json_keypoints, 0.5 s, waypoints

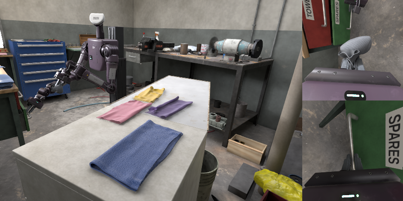R 698 -42 517, 73 25 -64, 66 1 75, 12. L 509 163 734, 58 0 -81, -81 -1 -58, 16. Base. Camera 875 1624 1160, -63 -70 -34, -75 66 4
{"right": {"points": [610.6, -72.0, 593.7, 687.5, -41.9, 505.3, 708.4, -41.5, 529.2]}, "left": {"points": [439.7, 162.9, 832.3, 494.7, 163.0, 724.2, 523.7, 163.4, 744.8]}, "base": [0.0, 0.0, 0.000]}

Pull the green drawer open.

{"right": {"points": [409.3, -74.7, 593.2, 490.2, -44.5, 509.3, 503.4, -44.4, 524.4]}, "left": {"points": [439.2, 162.8, 832.5, 495.2, 163.0, 725.1, 522.6, 163.4, 744.6]}, "base": [-0.1, -0.1, 0.000]}
